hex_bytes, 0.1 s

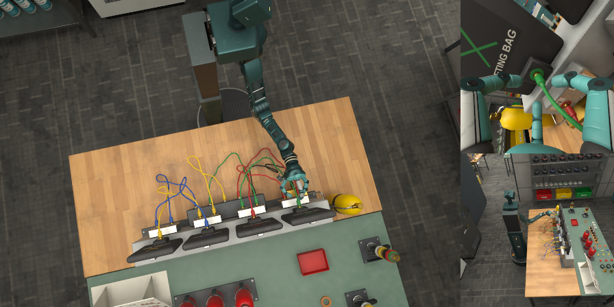R 315 1205 -29, 20 32 -93, -6 95 31, 53, tips 0 -35 140, 30 17 140, -31 18 140. Base. Camera 1482, 0 99 14, 100 0 0

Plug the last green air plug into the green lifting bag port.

7BE7C170380080D806A41800800800800800800800800800800800800
